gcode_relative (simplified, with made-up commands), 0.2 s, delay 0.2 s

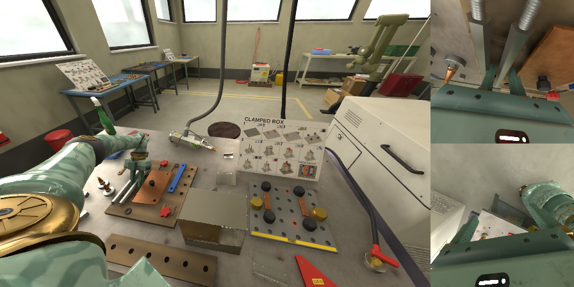R 267 -480 252, -1 0 -100, -91 42 1, 110. L 307 606 35, -53 -21 -82, 37 -93 0, 28. Base. Head 33 37. Camera 151 48 607, 67 44 -60, 55 -84 0

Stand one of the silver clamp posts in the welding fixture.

T2 G91 G1 X0.0 Y0.0 Z0.0 A0.0 B0.0 C0.0 S9.4
